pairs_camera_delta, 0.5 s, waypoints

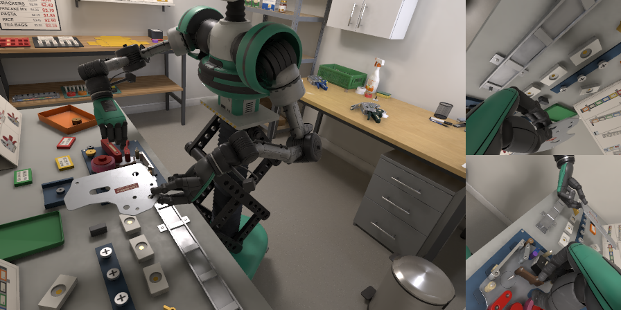R -346 -36 871, -10 85 52, 63 46 -62, 7, tips 15 31 124, 16 62 126, 6 44 75, -10 40 66, -22 39 60. L -169 84 631, -89 6 -44, 25 -76 -60, 0, tips 15 -42 124, 22 -53 125, 6 -53 125, -10 -43 56, -22 -42 51. Base. Camera 537, 10 -85 -51

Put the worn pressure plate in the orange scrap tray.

R: position x=+20 y=+27 z=-10 rotation rx=-0.3 ry=-0.1 rz=+0.0 grip=-1 thumb thumb_x=+0 thumb_y=+0 thumb_z=+0 index index_x=+0 index_y=+0 index_z=+0 middle middle_x=+0 middle_y=+0 middle_z=+0 ring ring_x=+0 ring_y=+1 ring_z=-1 little little_x=+0 little_y=+0 little_z=+0 | L: position x=+0 y=-1 z=+0 rotation rx=+0.0 ry=+0.3 rz=+0.0 thumb thumb_x=+8 thumb_y=-44 thumb_z=-29 index index_x=-3 index_y=+20 index_z=-10 middle middle_x=-3 middle_y=+22 middle_z=-13 ring ring_x=+0 ring_y=+0 ring_z=+0 little little_x=+0 little_y=+0 little_z=+0 | base forward=+0 left=+0 turn_left=+0.0
